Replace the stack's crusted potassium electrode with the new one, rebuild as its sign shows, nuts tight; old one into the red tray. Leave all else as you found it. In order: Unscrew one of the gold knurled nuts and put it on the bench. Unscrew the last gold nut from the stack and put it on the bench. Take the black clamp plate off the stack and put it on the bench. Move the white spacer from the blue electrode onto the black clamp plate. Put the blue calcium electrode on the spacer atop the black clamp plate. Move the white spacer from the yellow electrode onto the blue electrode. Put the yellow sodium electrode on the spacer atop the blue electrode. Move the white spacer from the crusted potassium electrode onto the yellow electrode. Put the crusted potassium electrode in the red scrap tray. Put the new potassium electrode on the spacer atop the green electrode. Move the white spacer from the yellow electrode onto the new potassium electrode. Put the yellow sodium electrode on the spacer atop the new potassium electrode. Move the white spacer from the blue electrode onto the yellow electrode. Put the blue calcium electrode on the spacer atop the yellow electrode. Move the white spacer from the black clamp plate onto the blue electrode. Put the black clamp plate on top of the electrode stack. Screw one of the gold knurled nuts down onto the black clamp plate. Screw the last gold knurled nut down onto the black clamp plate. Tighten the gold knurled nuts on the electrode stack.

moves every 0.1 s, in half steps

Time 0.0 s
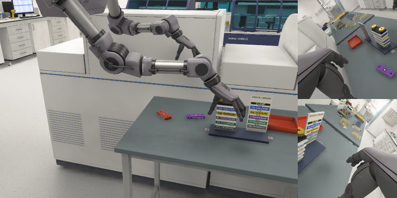C523 R573617484500600500596500471096t515488623i526605624m505606625r484606622l460602603e468561485 L550593599500600500404500529096t515512623i526395624m505394625r484394622l460398603e455551646

hold
R500496500 L500496500
R500482500e500482500 L500482500e500482500
R500466500e500464500 L500466500e499466498
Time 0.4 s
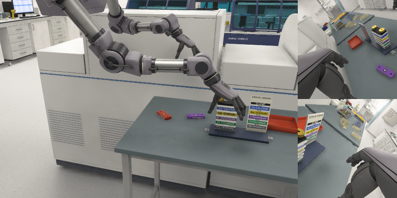C523 R573615484500600500596500471096t515488623i526605624m505606625r484606622l460602603e468560485 L549591599500600500404500530096t515512623i526395624m505394625r484394622l460398603e455549646

R501450502e500454500 L500452500e501450502
R500446500e500456503 L500446500e504446509
R500450500e500456503 L500448500e503448508
R500456500e500458500 L500456500e501456502
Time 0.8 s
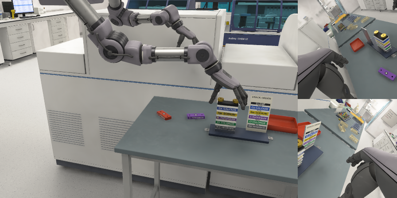C523 R573604484500600500596500471096t515488623i526605624m505606625r484606622l460602603e468551485 L550580599500600500404500529096t515512623i526395624m505394625r484394622l460398603e455539647

R499458498e500458500 L500458500e500458500
R500458500e500456500 L500458500e500458500
R500464500e502456499 L500462500e497462495
R500478500e500462497 L500478500e494478487
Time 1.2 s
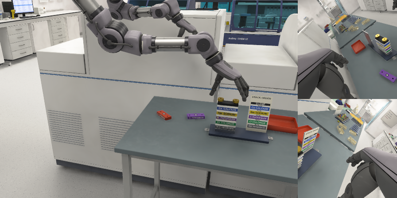C523 R573596484500600500596500471096t515488623i526605624m505606625r484606622l460602603e468542485 L550572599500600500404500530096t515512623i526395624m505394625r484394622l460398603e455530647

hold
hold
hold
hold
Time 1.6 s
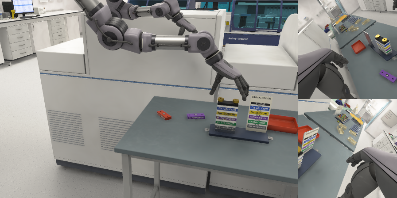C523 R573596484500600500596500471096t515488623i526605624m505606625r484606622l460602603e468540485 L550572599500600500404500529096t515512623i526395624m505394625r484394622l460398603e455529646

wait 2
R500500497500502500500
R501502494500504497500
R502502489501508494500
R502504482501512492500
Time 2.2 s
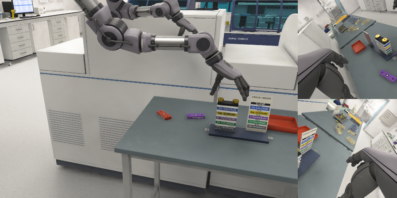C523 R573596483502600500595498468096t515488623i526605624m505606625r484606622l460602603e467540485 L550572599500600500404500530096t515512623i526395624m505394625r484394622l460398603e455529646

R504504478500516490500
R505506472501520487500
R505506469502522486500
R504506463503524483500
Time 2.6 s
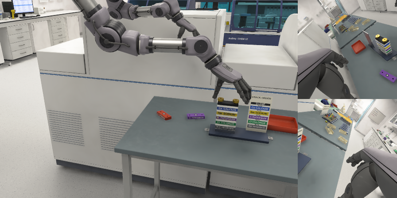C523 R575597477510599501589491455096t515488623i526605624m505606625r484606622l460602603e466541484 L550572599500600500404500530096t515512623i526395624m505394625r484394622l460398603e455529646

R503506459504526478500
R502506457506528474500
R503502456507526471500
R502498454508526470500
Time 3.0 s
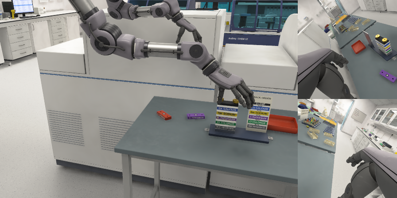C523 R576598468528596501576478438096t515488623i526605624m505606625r484606622l460602603e461544482 L550572599500600500404500530096t515512623i526395624m505394625r484394622l460398603e455529646

R499498454509526467500
R498496455509524464500
R497492453513522459500
R493488456515518458500
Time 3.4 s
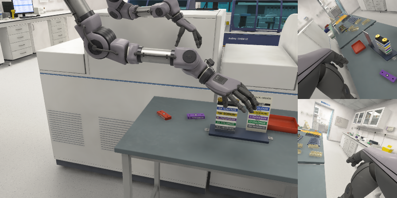C523 R577596459552585501557466425096t515488623i526605624m505606625r484606622l460602603e456547479 L550572599500600500404500530096t515512623i526395624m505394625r484394622l460398603e455529646

R490488461517514459500
R487486468519510457500
R486480473522504455500
R489472481519494455500
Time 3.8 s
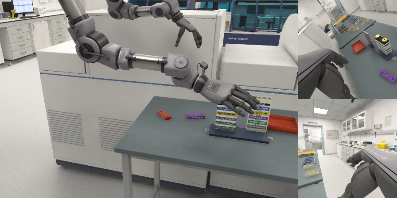C523 R575593452576565507540462416096t515488623i526605624m505606625r484606622l460602603e449550477 L550572599500600500404500530096t515512623i526395624m505394625r484394622l460398603e455529646

R496460491513484456500
R502456506508470460500
R499458523506460467500e490502490
R492470535508454480500e491504491
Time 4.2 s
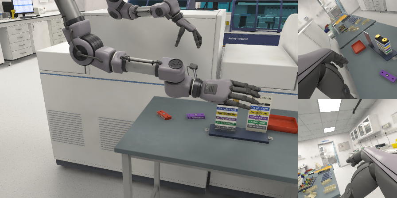C523 R575583453587540527544456422096t515488623i526605624m505606625r484606622l460602603e446551473 L550572599500600500404500530096t515512623i526395624m505394625r484394622l460398603e455529646

R483488541511448492500e491502491
R472508540515446507500
R461528535516450523500
R451542527516454537500
